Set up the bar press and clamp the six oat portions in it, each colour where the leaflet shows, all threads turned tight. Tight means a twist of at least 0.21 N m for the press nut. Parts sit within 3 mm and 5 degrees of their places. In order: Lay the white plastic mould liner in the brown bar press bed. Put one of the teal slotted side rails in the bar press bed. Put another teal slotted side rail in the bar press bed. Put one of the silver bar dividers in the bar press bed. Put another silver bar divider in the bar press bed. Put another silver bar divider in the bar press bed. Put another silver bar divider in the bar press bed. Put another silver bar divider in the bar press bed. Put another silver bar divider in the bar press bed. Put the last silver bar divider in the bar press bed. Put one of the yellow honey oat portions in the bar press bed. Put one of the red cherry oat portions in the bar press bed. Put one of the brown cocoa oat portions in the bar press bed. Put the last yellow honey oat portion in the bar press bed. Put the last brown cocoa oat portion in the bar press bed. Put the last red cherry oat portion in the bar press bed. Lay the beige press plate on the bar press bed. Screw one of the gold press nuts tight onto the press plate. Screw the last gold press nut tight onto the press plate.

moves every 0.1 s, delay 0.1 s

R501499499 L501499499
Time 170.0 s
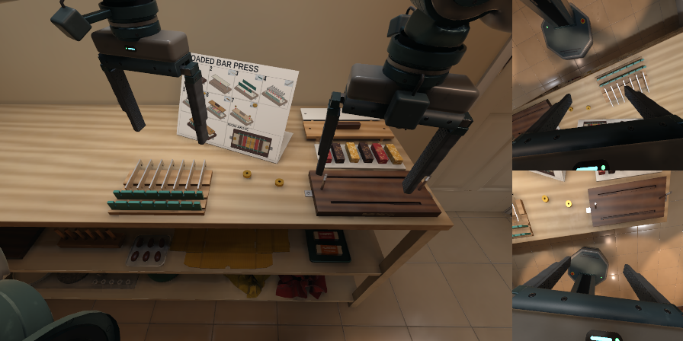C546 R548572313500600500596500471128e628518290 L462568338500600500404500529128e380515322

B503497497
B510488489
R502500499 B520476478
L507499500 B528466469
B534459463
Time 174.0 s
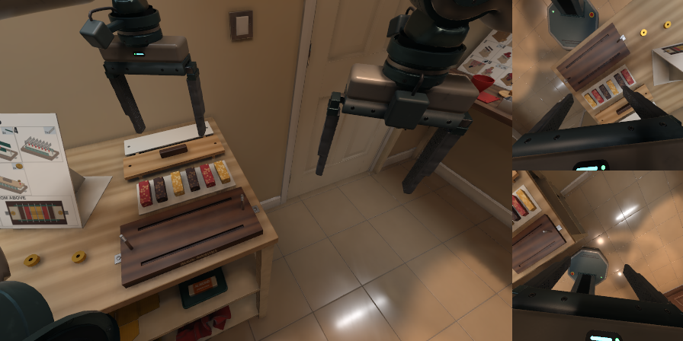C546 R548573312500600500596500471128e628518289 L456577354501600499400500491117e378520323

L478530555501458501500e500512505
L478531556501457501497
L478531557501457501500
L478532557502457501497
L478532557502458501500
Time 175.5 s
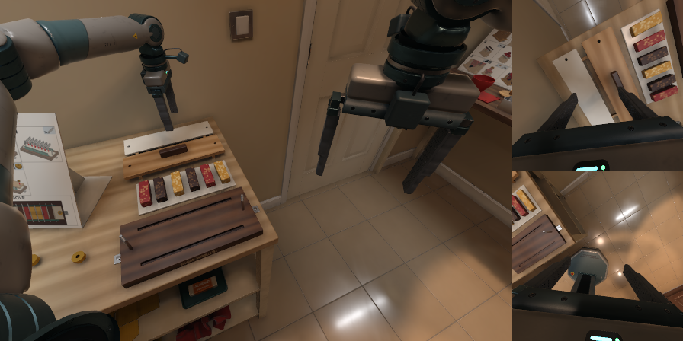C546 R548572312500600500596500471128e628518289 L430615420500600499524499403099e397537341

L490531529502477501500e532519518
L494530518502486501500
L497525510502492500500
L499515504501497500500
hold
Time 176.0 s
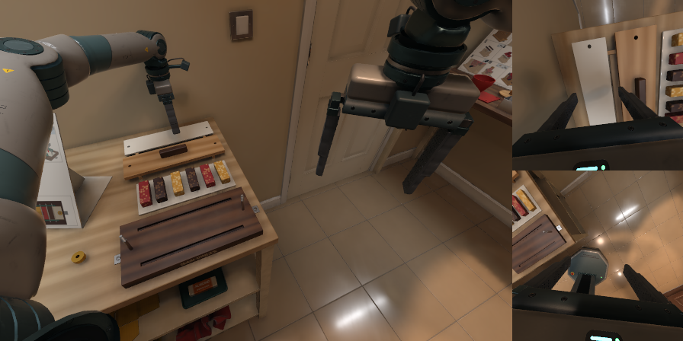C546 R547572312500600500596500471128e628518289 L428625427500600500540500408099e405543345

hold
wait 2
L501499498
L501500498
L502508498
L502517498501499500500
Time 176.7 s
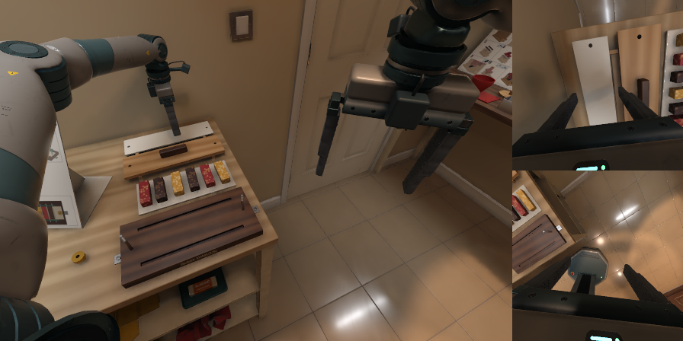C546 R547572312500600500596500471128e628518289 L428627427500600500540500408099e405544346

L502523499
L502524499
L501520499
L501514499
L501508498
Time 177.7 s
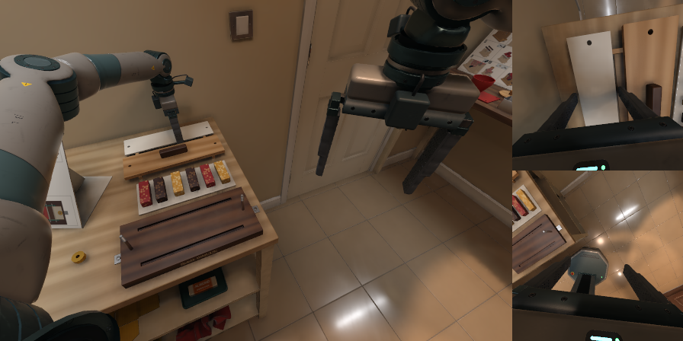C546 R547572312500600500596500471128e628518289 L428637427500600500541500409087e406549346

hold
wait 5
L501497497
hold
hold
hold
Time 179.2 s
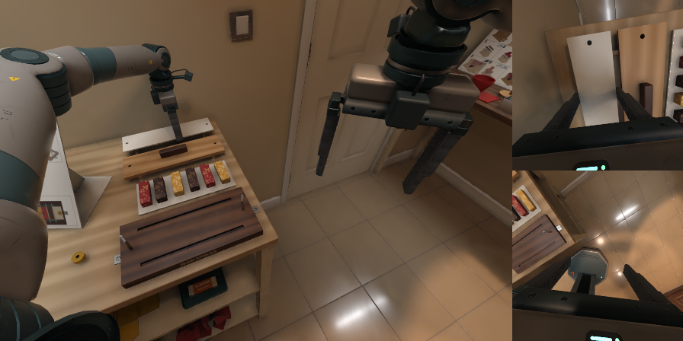C546 R547572312500600500596500471128e628518289 L431629423500600501541501409087e400542343

L542475438
L545482433e480481486
L548485431e487481489
L548485431
L548486430
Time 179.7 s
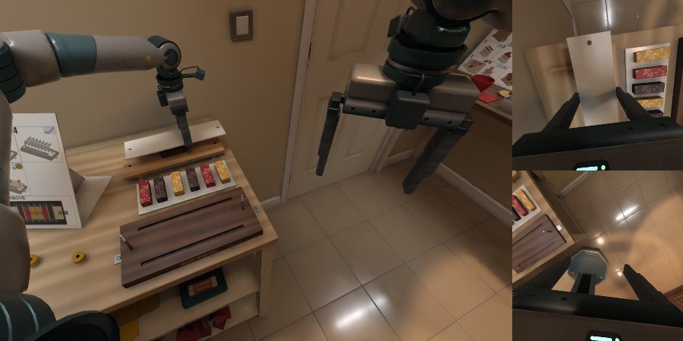C546 R548572312500600500596500471128e628518289 L447620400500600502541502409087e391534337

L547486430
L547486430
L548486431e512486504
L548486432e519483507
L544487437
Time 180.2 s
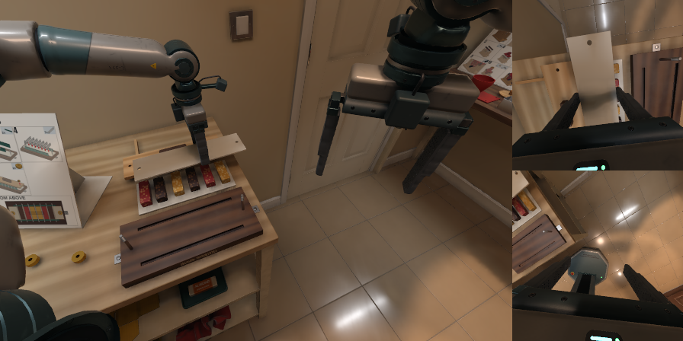C546 R547572312500600500596500471128e628518289 L466615373500600501541501409087e392528336

L538489445
L528491457
L520494470
L512496482
hold
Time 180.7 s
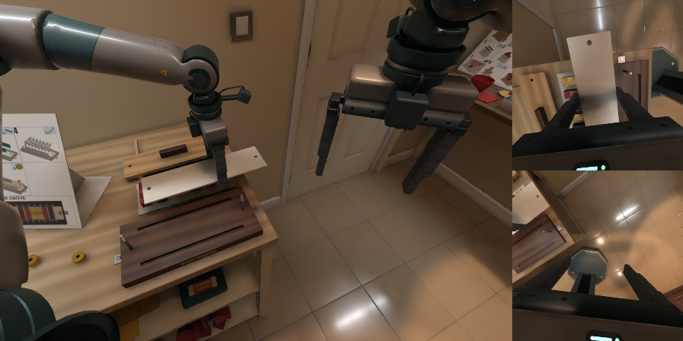C546 R547573312500600500596500471128e628518290 L478612355500600501541501409087e397524338

hold
hold
L500499498500500501500
hold
hold
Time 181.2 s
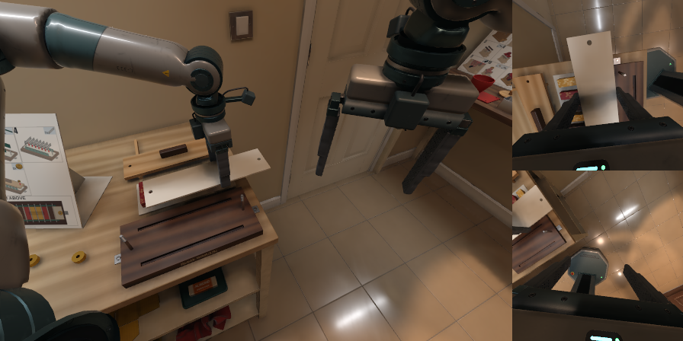C546 R547573312500600500596500471128e628518289 L479612354500600500541500409087e398524338

hold
B500500505
B500499515
L500498499 B501498526
B501497536
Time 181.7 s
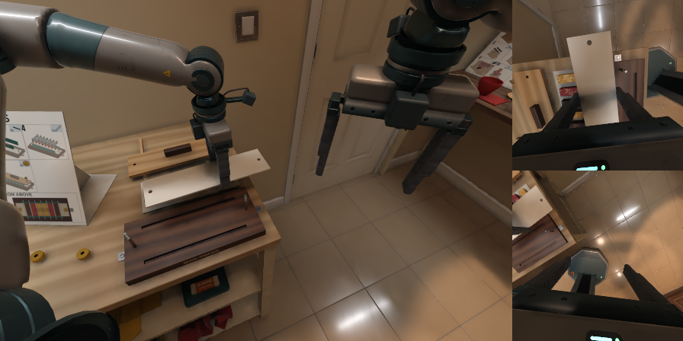C546 R547573312500600500596500471128e629518288 L479612354499600500541501409087e400524340

B501497545
B501496553
B502496561
B502495568
B502495573
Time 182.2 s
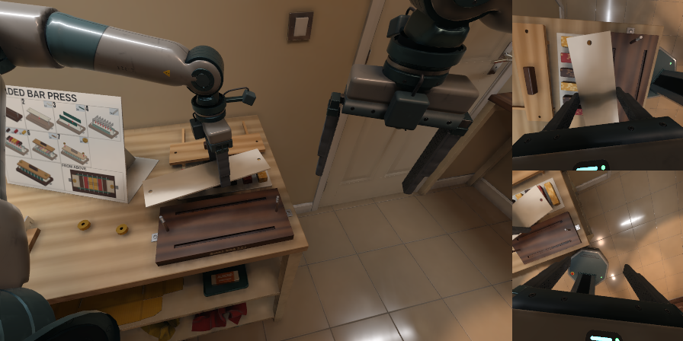C546 R547573312500600500596500471128e628518289 L479612354499600500541500409087e398524338

B502495576
B502495578
B502494579
B502494579
B502495577
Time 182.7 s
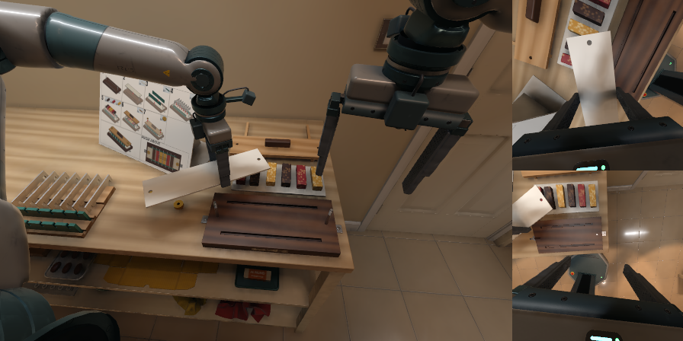C546 R547573312500600500596500471128e630518286 L479612354500600500541500409087e402524341

B502495573
B502495568
B502496561
B502497554
B501497546
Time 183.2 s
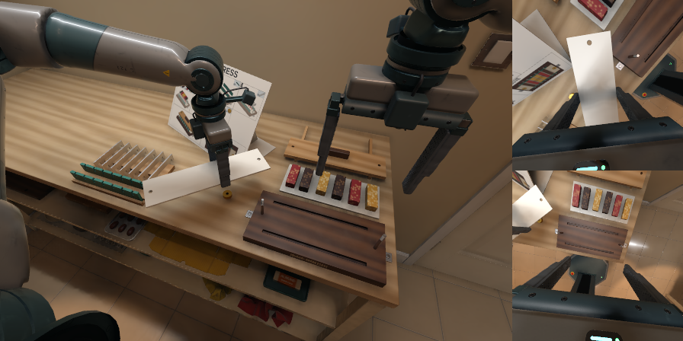C546 R547573312500600500596500471128e629518287 L479612354500600500541500409087e400524340

B500497536
B500498526
B501499515
hold
hold
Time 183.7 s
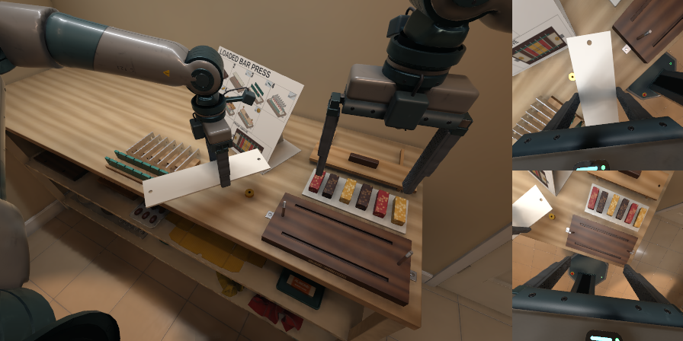C546 R547573312500600500596500471128e628518289 L479612354500600500541500409087e398524338

hold
hold
hold
hold
hold
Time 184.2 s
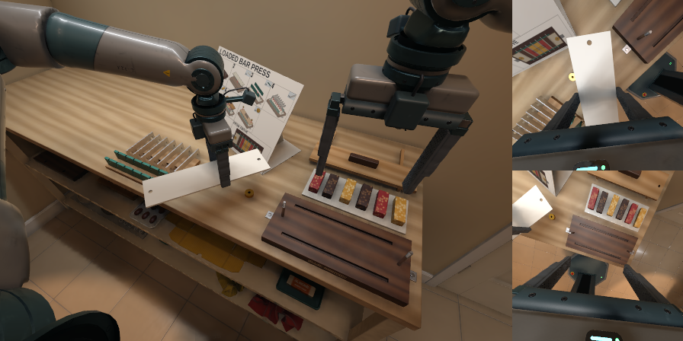C546 R547573312500600500596500471128e628518290 L479612354500600500541500409087e398524339

R513504495500504500500 L513498493500504500500
R527509490500508500500 L528498485500509500500
R546517484500513500500 L548497475500515500500
R560522480500517500500e550521455 L563497468500519500500e561491522
R570526477500520500500e555525445 L573496463500522500500e573490522
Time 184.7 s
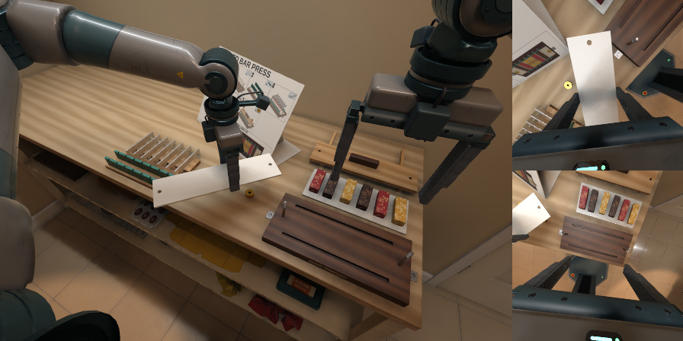C546 R562578308500600500591500458128e638522281 L494611347499600500525501403087e410522343

R573527475500522500500e555527437 L577496461500524500500e580491520
R574528475500523500500e552530432 L578496460500525499500e583494516
R574528475500523500500e547530428 L577497459499525499500e584497511
R574529475500523499500e541531425 L577497459499525499500e585499506
R574528475500523499500e535530423 L577497460500524499500e585501501
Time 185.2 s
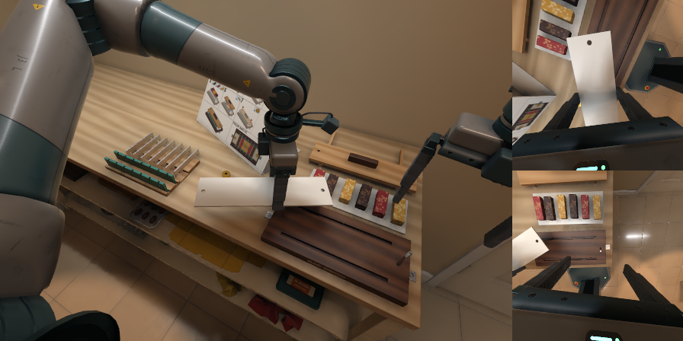C546 R591590299499600500573501432128e658533254 L524610332499600500491500400087e442519349

R574528475500522499500e529529423 L577496460500524499500e585503496
R574528474500522499500e523528423 L576497460500524499500e582505492
R573528475500522499500e517526425 L568497464500522499500e574507489
R573528475500523499500e511523427 L558499469500519499500e562508488
R573528475500523499500 L544505476500515499500e548511490
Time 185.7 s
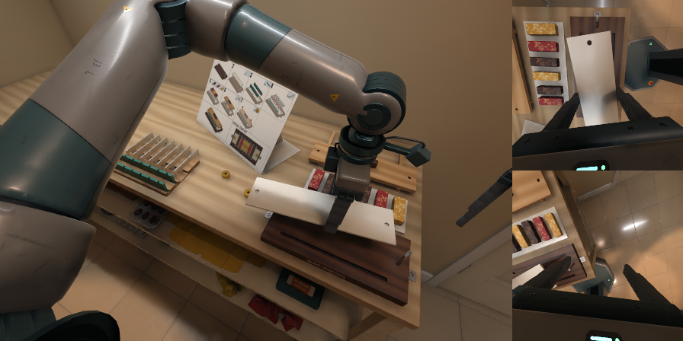C546 R617600291499600500551501414128e667544223 L550610319499600500464500407087e472520346

R572527476500523499500 L533512482500511499500e537514493
R566525477500520499500 L521518488500507499500e526516496
R558521480500518499500 L511519494e518515498
R544516485500513499500 L504514497
R530511490500510499500
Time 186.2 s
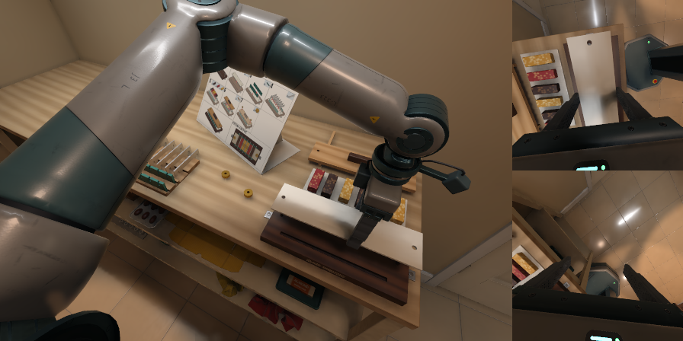C546 R643610282499600500526500404128e667550201 L559616315500600500455500411087e483525345

R517506494
hold
hold
hold
hold
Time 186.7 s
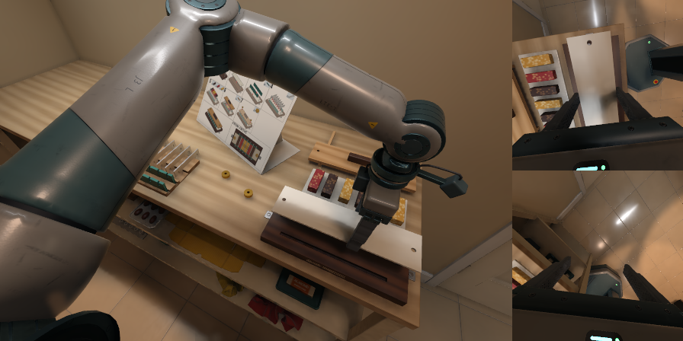C546 R647612281500600500522500402128e667551198 L559617315500600500455500411087e483525345

hold
hold
R498498499
R497497499 L497499500
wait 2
R498498500 L498499500
L498499500
hold
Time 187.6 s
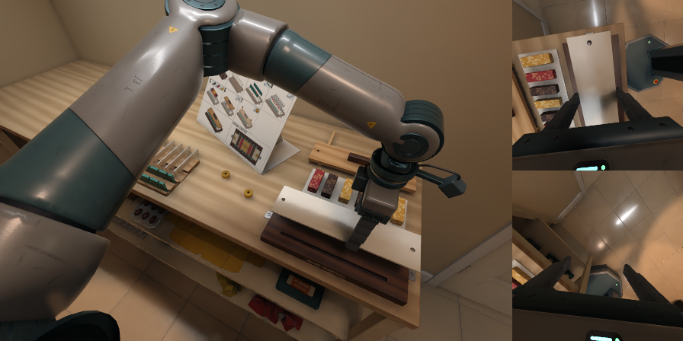C546 R647612281500600500522500402128e667550199 L559617315500600500455500411087e482525345

hold
L499500500
L500501501
L500502501
L499502500
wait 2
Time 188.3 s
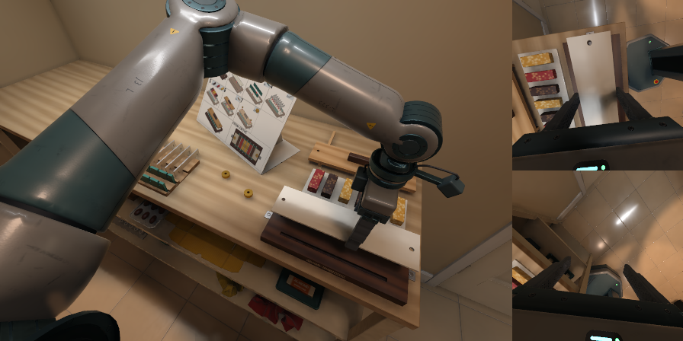C546 R647612281500600500522500402128e667550199 L559618315500600500455500411087e483526345

hold
L499502499
L499506499
L499514499
L499521499
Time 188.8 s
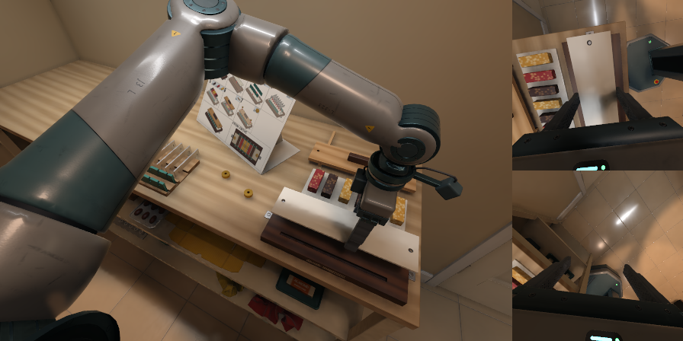C546 R647612281500600500522500402128e667550199 L559621315500600500455500411087e483527345

L499525499
L499527499
L499527499
L498527499
L498520499
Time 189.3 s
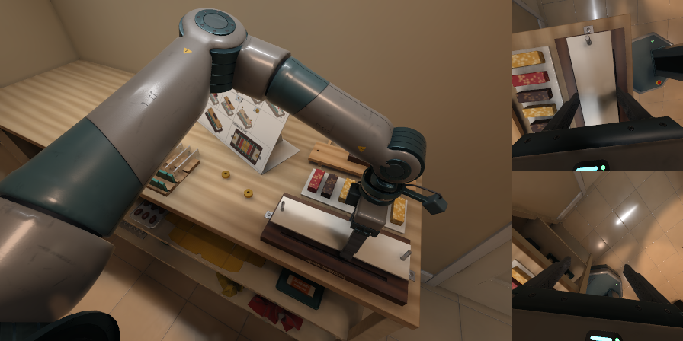C546 R647612281500600500522500402128e667550199 L559631315500600500455500411087e485534346

L498514499
hold
hold
hold
L499502500500500500512
hold
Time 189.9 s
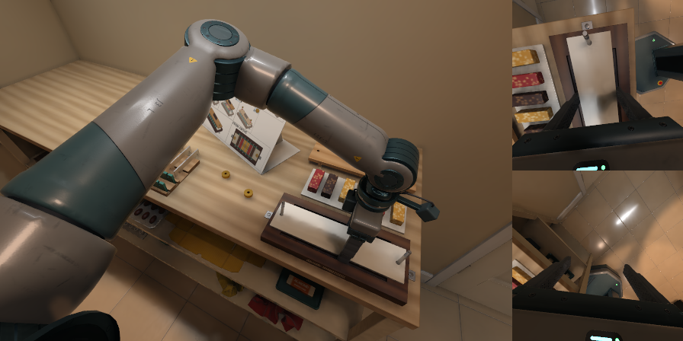C546 R647612281500600500522500402128e667550199 L559634315500600500455500411087e485537346

hold
hold
L498499499
L497487499
L492472501500501500494
R498498499 L475461508e471472505
